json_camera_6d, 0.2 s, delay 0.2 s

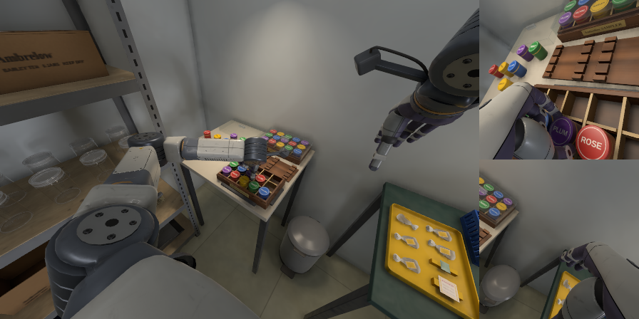R 301 -19 345, 0 76 65, 64 -50 58, 96, tips 15 -12 123, 21 106 124, 4 106 125, -13 107 122, -28 104 102. L 50 58 686, -1 77 64, 10 64 -76, 22, tips 15 -21 125, 16 -72 126, 7 -45 63, -11 -43 56, -22 -42 51. Base. Camera 544, 0 -76 -65
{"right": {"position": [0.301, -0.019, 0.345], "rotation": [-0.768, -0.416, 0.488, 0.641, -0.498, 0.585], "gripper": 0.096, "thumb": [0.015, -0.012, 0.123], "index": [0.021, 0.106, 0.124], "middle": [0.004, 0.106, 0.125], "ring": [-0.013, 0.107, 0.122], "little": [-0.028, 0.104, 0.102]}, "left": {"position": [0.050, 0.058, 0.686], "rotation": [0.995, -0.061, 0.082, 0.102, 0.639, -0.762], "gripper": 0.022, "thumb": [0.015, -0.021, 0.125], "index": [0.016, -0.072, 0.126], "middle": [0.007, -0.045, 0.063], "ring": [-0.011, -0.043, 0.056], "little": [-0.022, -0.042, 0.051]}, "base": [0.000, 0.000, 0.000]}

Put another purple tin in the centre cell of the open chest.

{"right": {"position": [0.301, -0.019, 0.345], "rotation": [-0.768, -0.416, 0.487, 0.641, -0.498, 0.585], "gripper": 0.096, "thumb": [0.015, -0.012, 0.123], "index": [0.021, 0.106, 0.124], "middle": [0.004, 0.106, 0.125], "ring": [-0.013, 0.107, 0.122], "little": [-0.028, 0.104, 0.102]}, "left": {"position": [0.050, 0.058, 0.686], "rotation": [0.995, -0.061, 0.081, 0.101, 0.640, -0.762], "gripper": 0.033, "thumb": [0.015, -0.012, 0.125], "index": [0.016, -0.081, 0.126], "middle": [0.007, -0.044, 0.066], "ring": [-0.011, -0.042, 0.058], "little": [-0.021, -0.041, 0.052]}, "base": [0.000, 0.000, 0.000]}
